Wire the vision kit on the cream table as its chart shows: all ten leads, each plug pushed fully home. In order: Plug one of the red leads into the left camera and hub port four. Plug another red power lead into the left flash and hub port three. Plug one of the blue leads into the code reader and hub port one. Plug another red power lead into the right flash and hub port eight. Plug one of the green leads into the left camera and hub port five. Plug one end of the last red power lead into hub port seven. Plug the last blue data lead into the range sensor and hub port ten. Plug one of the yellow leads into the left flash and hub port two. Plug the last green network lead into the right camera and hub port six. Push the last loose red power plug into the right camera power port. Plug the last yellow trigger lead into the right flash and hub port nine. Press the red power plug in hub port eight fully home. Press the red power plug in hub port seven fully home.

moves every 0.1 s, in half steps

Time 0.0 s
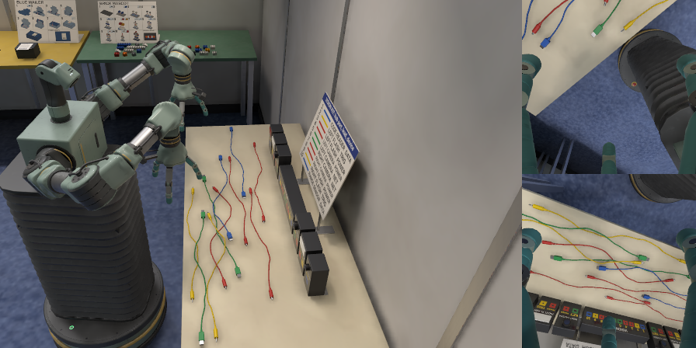C537 R438706510500600500505500600142t500418647i571541647m429541647e397669458 L435703608500600500495500400142t500582647i571459647m429459647e408664670

R498498501 L498498501
B503504503
B510513509
B520525518
B528537526
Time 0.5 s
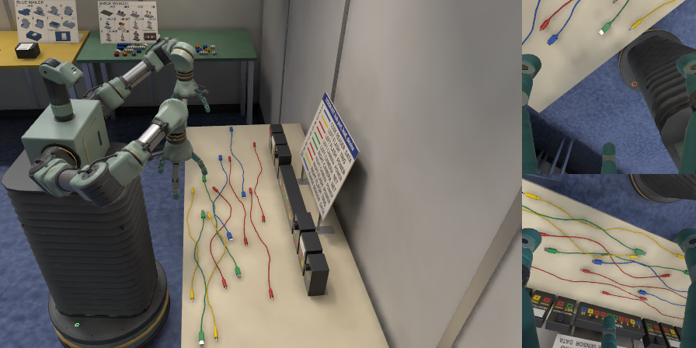C537 R444706518500600501502499600142t500418647i571541647m429541647e403669464 L438702616500600501498501400142t500582647i571459647m429459647e410664676

B535545532
B537550535
B537549535
B532543531
B526533524
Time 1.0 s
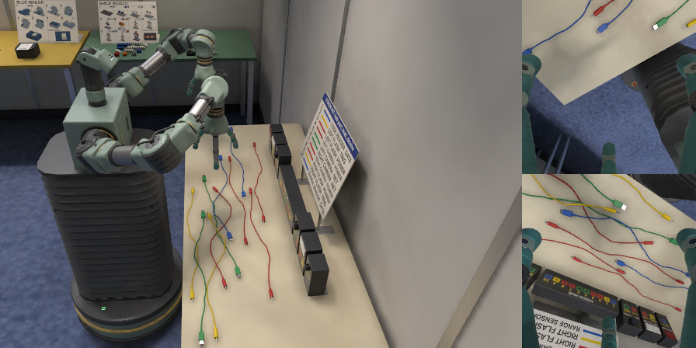C537 R469706557499600500491500600142t500418647i571541647m429541647e432669495 L451704654499600500509500400142t500582647i571459647m429459647e415664707

B516521516
hold
hold
hold
hold
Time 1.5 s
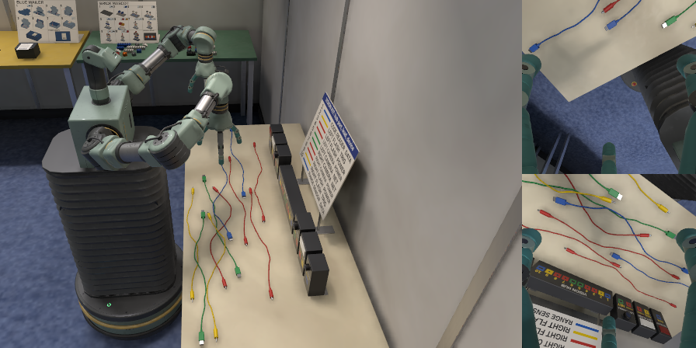C537 R470705560500600501489499599142t500418647i571541647m429541647e438669503 L451702657500600500511500401142t500582647i571459647m429459647e416664714

hold
hold
hold
hold
hold
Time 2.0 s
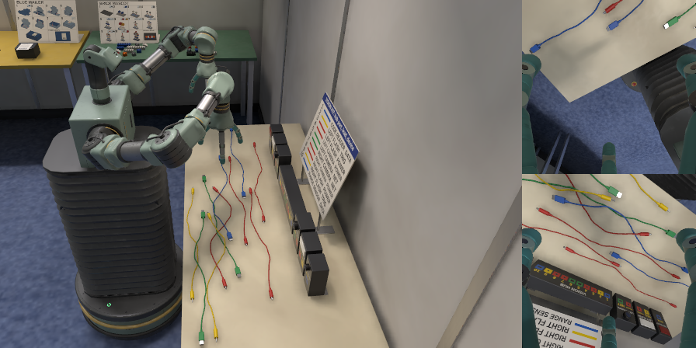C537 R472706562500600500489500599142t500418647i571541647m429541647e439669503 L452703658500600500511500401142t500582647i571459647m429459647e416664715

hold
hold
hold
Lt500498500i497502500m503502500
Lt500493501i491505502m509505502
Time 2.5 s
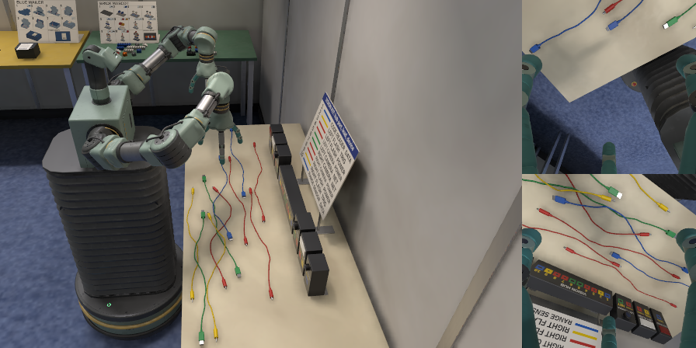C537 R471706562500600500489500599142t500418647i571541647m429541647e439669503 L452703658500600500511500401142t500581647i569460647m431460647e415664715

Lt500473506i474515506m526515506
Lt500457506i471517505m529517505
Lt500455503i471517503m529517503
Lt500452493i471517498m529517498
Lt500453482i473516495m527516495
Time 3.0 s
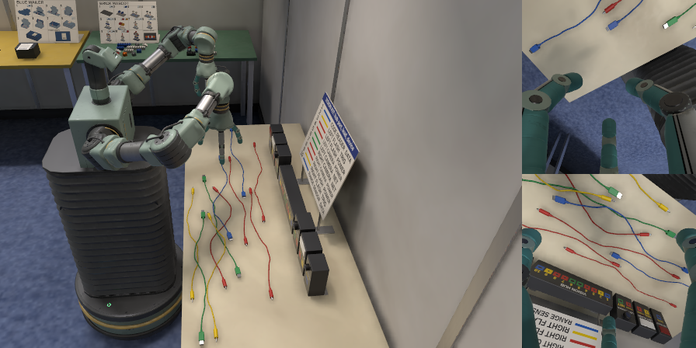C537 R471706561500600500489500599142t500418647i571541647m429541647e439669503 L452703658500600500511500401058t500529652i535480652m465480652e415664715

Lt500456474i478513495m522513495
Lt500463464
Lt500473467i494503498m506503498
Lt500484478
Lt500493488
